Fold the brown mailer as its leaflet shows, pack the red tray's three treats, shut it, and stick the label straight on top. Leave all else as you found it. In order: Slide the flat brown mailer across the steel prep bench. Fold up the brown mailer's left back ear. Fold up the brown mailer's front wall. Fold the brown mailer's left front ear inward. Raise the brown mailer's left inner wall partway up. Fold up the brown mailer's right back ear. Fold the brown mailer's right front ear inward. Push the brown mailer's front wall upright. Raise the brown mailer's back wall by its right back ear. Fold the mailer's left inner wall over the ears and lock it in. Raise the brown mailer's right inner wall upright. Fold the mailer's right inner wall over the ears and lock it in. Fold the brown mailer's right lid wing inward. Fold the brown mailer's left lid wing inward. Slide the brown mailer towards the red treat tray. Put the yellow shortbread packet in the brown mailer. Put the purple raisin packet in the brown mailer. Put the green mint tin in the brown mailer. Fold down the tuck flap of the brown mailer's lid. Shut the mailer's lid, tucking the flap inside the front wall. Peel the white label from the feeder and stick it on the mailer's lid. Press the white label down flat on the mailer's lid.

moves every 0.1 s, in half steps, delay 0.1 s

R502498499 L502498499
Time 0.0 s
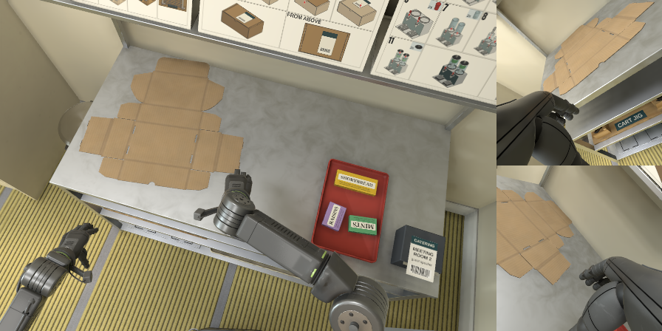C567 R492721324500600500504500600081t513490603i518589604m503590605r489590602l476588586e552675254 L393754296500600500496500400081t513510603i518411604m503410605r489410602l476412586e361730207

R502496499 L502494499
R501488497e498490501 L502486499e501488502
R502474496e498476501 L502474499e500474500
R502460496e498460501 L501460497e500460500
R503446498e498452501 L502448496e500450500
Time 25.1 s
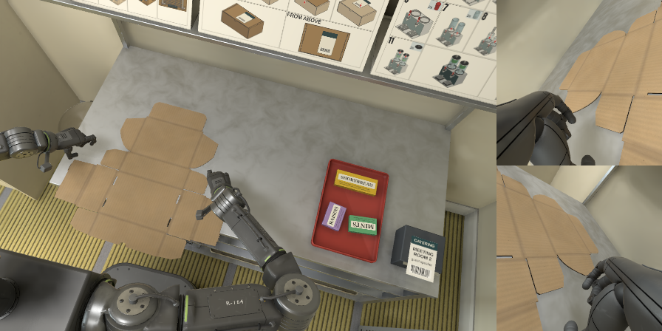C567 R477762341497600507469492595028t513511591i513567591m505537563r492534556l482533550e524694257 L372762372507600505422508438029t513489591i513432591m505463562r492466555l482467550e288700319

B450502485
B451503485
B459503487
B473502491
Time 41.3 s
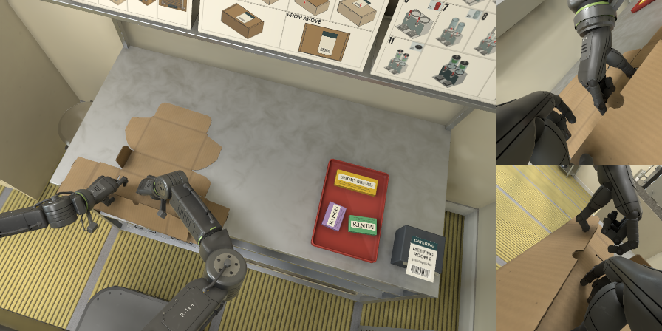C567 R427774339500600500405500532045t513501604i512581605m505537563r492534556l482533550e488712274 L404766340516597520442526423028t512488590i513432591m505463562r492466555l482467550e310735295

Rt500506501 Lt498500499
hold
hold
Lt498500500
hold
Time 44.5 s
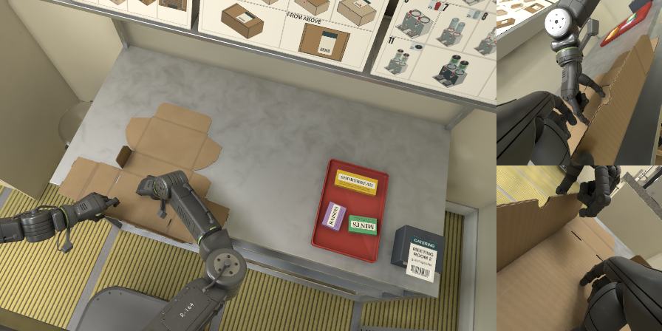C567 R427774339501600500405500532045t512501604i513581605m505537563r492534556l482533550e488712274 L401762325525595519424531443027t513488591i513434591m505463562r492466555l482467550e298729292

L515512568493466505500
L510520561496462505500t499500499
Rt500505500 L507526553498464504500
L504530541499472503500t498499499
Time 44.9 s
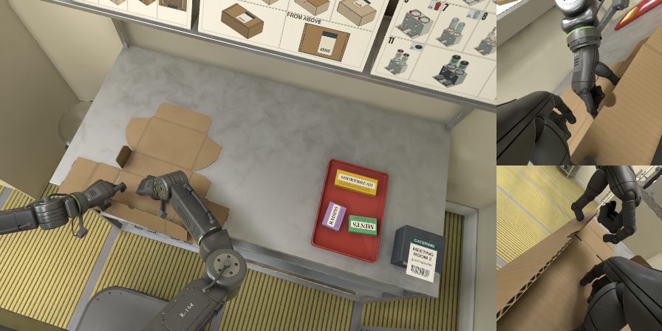C567 R427774339500600500405500532045t512501604i512581605m505537563r492534556l482533550e488712274 L403764336519596519433527430030t514490591i513432591m506463562r491466556l482467550e305732296

L501530530501478502500
Ri502495501 L500530524501482502500
Rt500505501 L500534524500484500500t497498499
L499536523500486500500
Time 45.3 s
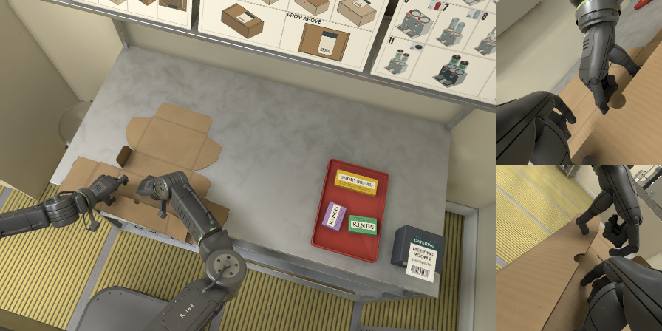C567 R427774339500600500405500532045t511501604i512581605m505537563r492534556l482533550e488712274 L404767341515597521444526421030t515490591i513432591m506463562r491466556l482467550e311736295

Rt502505501
Lt497499500
Ri503495501
Rt504504501 L500526514t496500500
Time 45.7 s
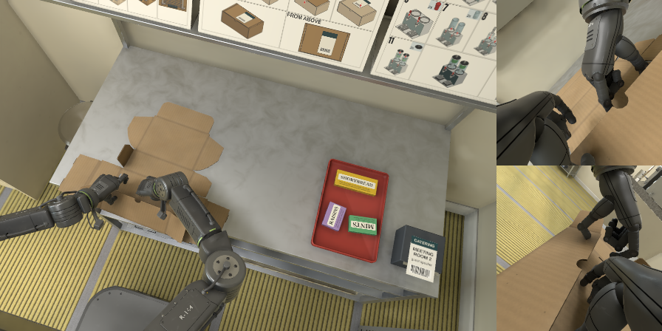C567 R427774338501600501405500532044t509502604i512581605m505537563r492534556l482533550e488712274 L404768342514597521449525418028t514488590i513432591m506463562r491466556l482467550e313737294

Lt496501500
hold
Rt505504501
Lt496501500
hold
Rt505503500i502496501
hold
Lt495500500
Rt505502501
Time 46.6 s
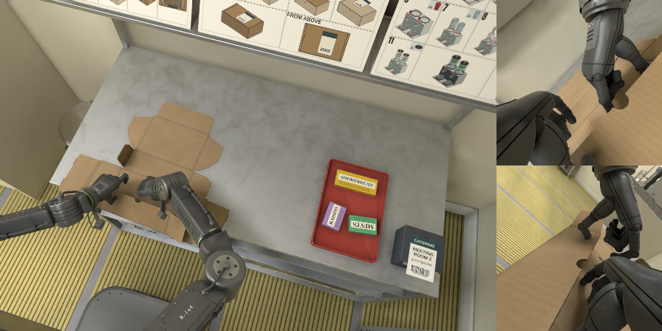C567 R427774338501600501405500532044t509502604i513581605m505537563r492534556l482533550e488712274 L404768342513597521449524418029t513489590i513432591m506463562r491466556l482467550e313737295

Rt506502501
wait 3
Lt496500501
hold
Rt507501501i502497501 Lt495500501
Rt507501500
L499516503503510498500
Ri501497500 L497494485503524498500
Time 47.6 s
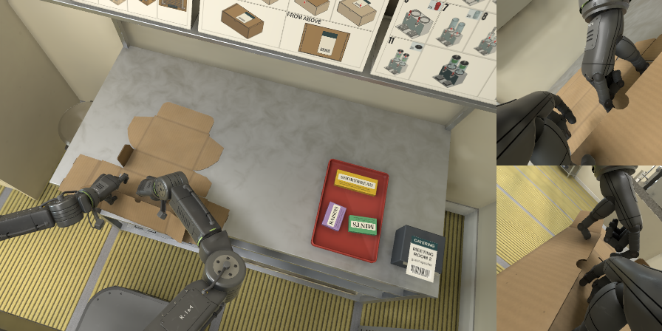C567 R427774338501600501405500531044t511502604i513580605m505537563r492534556l482533550e488712274 L404768342513597521449524418028t513489591i513432591m506463562r491466556l482467550e313737295

Rt505501500 L495476465505538497500
L492466445507546495500
Rt503502501 L489466427507548493500
Rt502503501i499498501 L486476420507544493500
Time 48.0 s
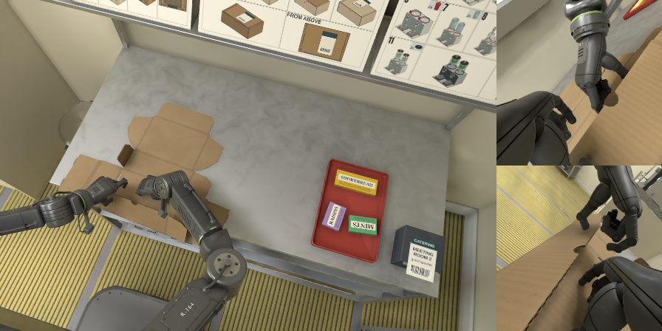C567 R427774339500600500405500531045t514500604i515580605m505537563r492534556l482533550e488712274 L403764337518596520434527430028t509489591i513432591m506463562r491466556l482467550e307734295

Rt502503501 L468490428506532491500t499505502i500496503
Ri499499500 L438502448504514492500t501506503e420462460
Rt501503500i498499500 L405510478504496495500t503504502e407450449
L380514502502486496500t504501500i500499500e404438444
